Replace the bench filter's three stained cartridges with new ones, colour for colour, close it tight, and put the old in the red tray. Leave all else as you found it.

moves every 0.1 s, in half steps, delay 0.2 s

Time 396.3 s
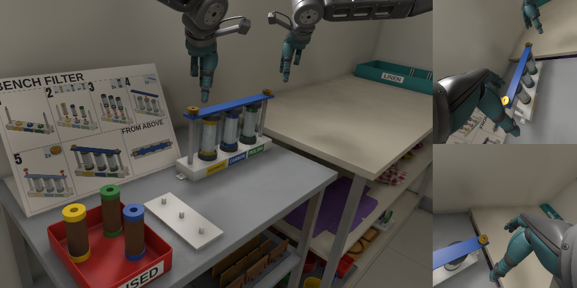C525 R559554495500600500512500599096t515488623i524604625m506606625r490541566e643487465 L499554435500600500504500400096t515511623i524395624m506394625r490460566e452472342

R545464471500470500500 L529464456500470500500
R529476481500480500500 L519476470500480500500
R514490491 L508488487
R503498497
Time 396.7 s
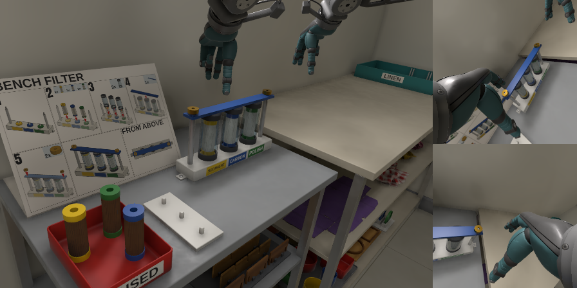C525 R569546489500600500489500599096t515487623i524605624m506606625r490541566e658471474 L506545425500600500527500404096t515512623i524394624m506394625r490460566e458470333

hold
hold
hold
hold
R501502502
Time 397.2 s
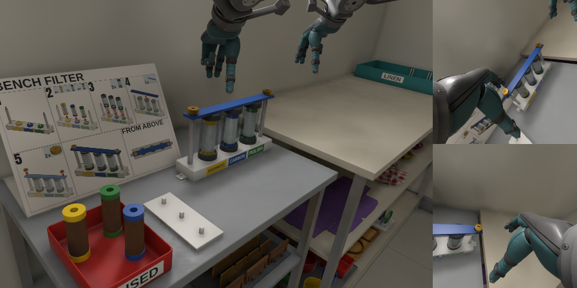C525 R570545488500600500487500599096t515487623i524605624m506606625r490541566e660468476 L506545424500600500529500404096t515512623i524394624m506394625r490460566e459470332

R503502503
hold
hold
hold
hold
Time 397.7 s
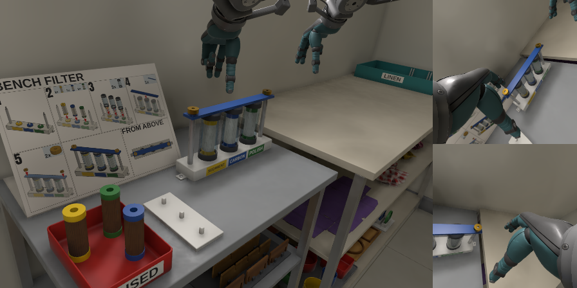C525 R571545488500600500487500599096t515487623i524605624m506606625r490541566e660468476 L507545424500600500529500404096t515512623i524394624m506394625r490460566e459470332

hold
hold
hold
hold
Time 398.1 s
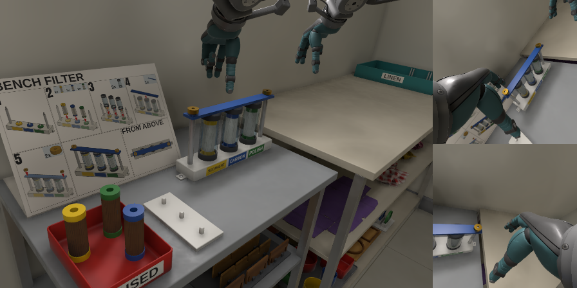C525 R571545488500600500487500599096t515487623i524605624m506606625r490541566e660468476 L506545424500600500529500404096t515512623i524394624m506394625r490460566e459470332

hold
hold
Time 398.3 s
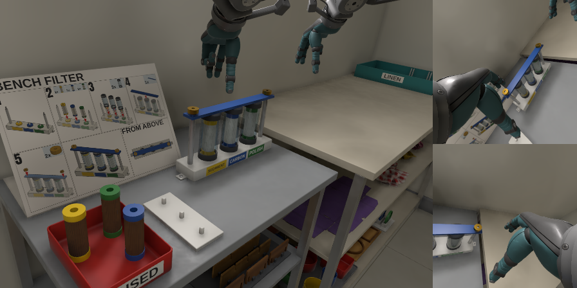C525 R571545488500600500487500599096t515487623i524605624m506606625r490541566e660468476 L506545424500600500529500404096t515512623i524394624m506394625r490460566e459470332

hold
hold
hold
hold
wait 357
done
